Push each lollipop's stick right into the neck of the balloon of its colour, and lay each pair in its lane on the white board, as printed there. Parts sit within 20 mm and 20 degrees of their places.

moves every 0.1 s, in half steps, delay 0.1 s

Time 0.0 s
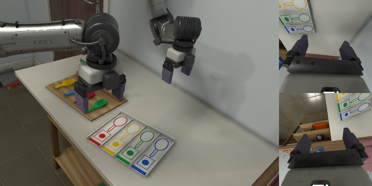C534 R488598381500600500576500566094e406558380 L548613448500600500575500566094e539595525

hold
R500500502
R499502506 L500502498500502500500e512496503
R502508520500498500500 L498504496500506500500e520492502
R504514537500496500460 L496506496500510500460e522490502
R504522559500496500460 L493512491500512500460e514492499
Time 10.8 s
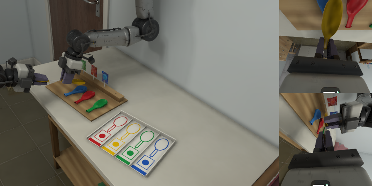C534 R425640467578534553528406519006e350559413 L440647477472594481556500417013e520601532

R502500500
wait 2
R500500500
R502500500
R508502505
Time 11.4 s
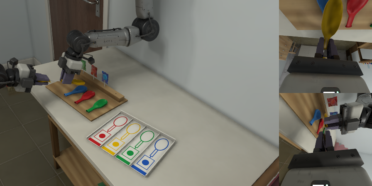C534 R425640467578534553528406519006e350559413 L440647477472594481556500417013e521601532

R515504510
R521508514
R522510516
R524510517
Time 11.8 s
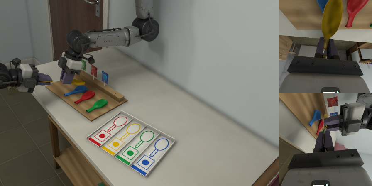C534 R429641470578534553528406519006e352563414 L440647477472594481556500417013e520601532

R524510517
R524510517
R523508514502500500500
R515506510
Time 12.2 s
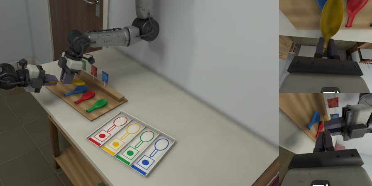C534 R433643473578534553528406519006e354567416 L440647477472594481556500417015e521601532

R510504505 L498500500
hold
R504500502
R500498500500500500500
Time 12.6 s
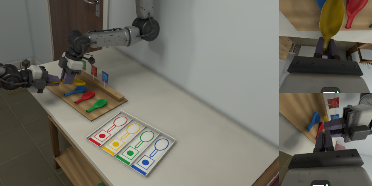C534 R434644473578534553528406519006e355567416 L441648478472594482556500417017e521601532

R498496498
hold
R500498500
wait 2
R500500500500500500513
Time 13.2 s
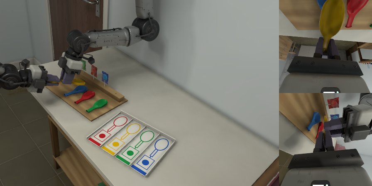C534 R434644473578534553528406519006e354567416 L440647477472594481556500417017e521601532

hold
hold
hold
hold
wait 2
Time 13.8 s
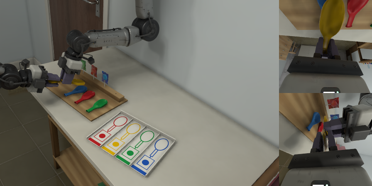C534 R434644473578534553528406519019e355567416 L440647477472594481556500417017e520601532

hold
R496498498
R491496493
R478490484
R459482471
R449478466498500502511 L502500498500498498500
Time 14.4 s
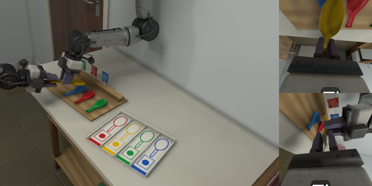C534 R431642471578534553528406519019e352563414 L440647477472594481556500417017e520601532

R451480467496498504500 L507500493502496496500
R466486478491496511500 L520500484505494494500
R485494492484494520500 L539502470505490492500
R501498508477494526500 L559502456507488493500
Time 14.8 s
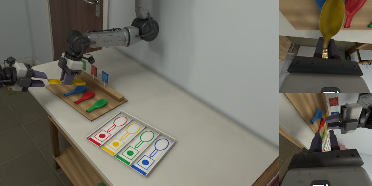C534 R423639466576539553531408522029e349556411 L441647476474595482558500419017e520601531

R514498524473494527500 L574500446507486491500
R524496541473492529500 L585500437507486491500
R536496556473492529500 L588500433509486491500
R544496563473492529500e512556541 L590504431509486491500
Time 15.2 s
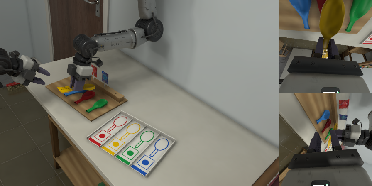C534 R425638471561564546548423542030e347557414 L458648463483597485566500425017e527599524

R547494567473492529500 L588506431507486491500
R547494565473492531500 L588510433507486491500
R549494570473492531500 L590514431509486491500
R547494571473492531500 L590518433509488491500e523478452
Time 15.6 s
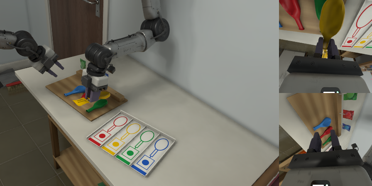C534 R435637485544583535560444557030e354573427 L476649449490599490573500432017e532596516

R547494569473492531500 L588520433509488491500e519476450
R547494567473492531500 L581520438509486493500e513480453
R547496567473492531500 L568520447509486493500
R547496567473492529500 L552516463509488493500
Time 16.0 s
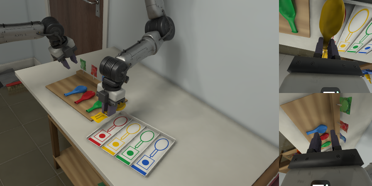C534 R445636499523595520565470569030e369591448 L493653436496600496580501439017e535592506

R545498565473492529500e599552605 L533512477507490495500
R542498559475494526500e595538591 L517508488504494496500
R539498548482496520500 L507504495
R527500533491498513500
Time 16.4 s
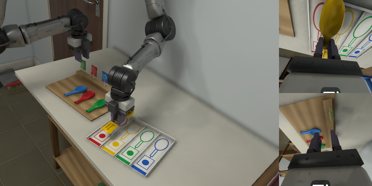C534 R455635512504600503565495576030e387599467 L499656431500600500583500444017e534590503

R514500520495498506500
R505502509
hold
hold
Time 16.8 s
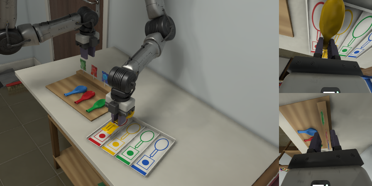C534 R458635516500600500564500576030e391599470 L499656431500600500583500444017e534590503

hold
B501500500
B509500498
B522500495
B532500492
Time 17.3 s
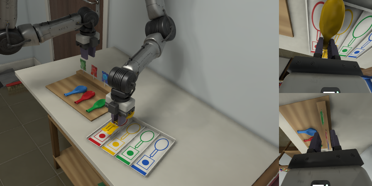C534 R459635514500600500565500576030e393599468 L500656429500600500582501443017e536590499

R507500493 B530500493
B517500496
hold
hold
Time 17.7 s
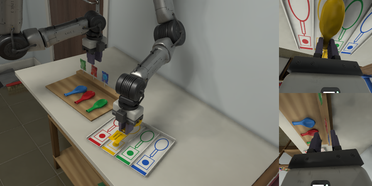C534 R466635506500600500566500575030e398599462 L506656421500600500582500442017e542590492

hold
hold
hold
hold
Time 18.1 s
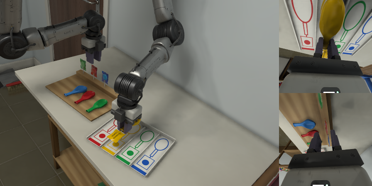C534 R466635507500600500566500575030e398599463 L505656421500600500582500442017e541590492

R500506502 L500506500
R500518500 L500514500
R500540500 L500532502
R498560500 L500546502
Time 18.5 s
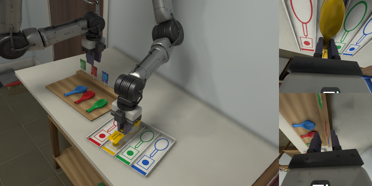C534 R466639507500600500566500575030e397599462 L505659422500600500582500442017e540591492

R500568500 L500542502
R500562500500500500470 L500530500498500500513
R500542500 L500516500
R500520500
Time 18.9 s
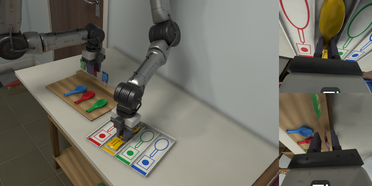C534 R466651507500600500566500575030e398600462 L505666422500600500582500442019e538591492

R500506500
R500502500
L500496500
L500490500
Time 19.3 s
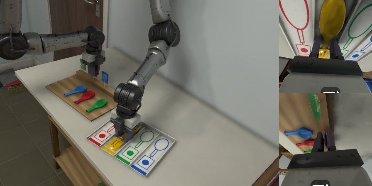C534 R466652507500600500566500575006e398600462 L505666422500600500582500442030e538592492

R500496500e503502492 L500478500
R500490500 L500464500
R500472500 L500450498
R500452500 L500444500500500500506
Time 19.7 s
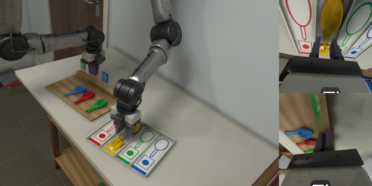C534 R466650507500600500566500575006e398600461 L505659422500600499582500442030e540591493

R500440500 L500446502
R498442498502500498500 L498452502
R493460491505502494500 L489466509
R484482480511504489500 L478480520
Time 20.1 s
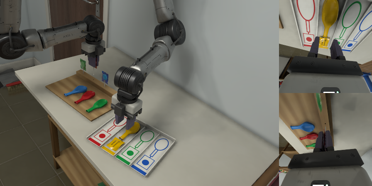C534 R465639507502600502566498575006e396599462 L505649422500600499582500442036e543590494

R473498467518506480500e440484437 L460492538
R461502454523506472500e419472411 L447496549
R450502440525506471500e407456395 L436500557
R445500434527506471500e401440391 L431502563
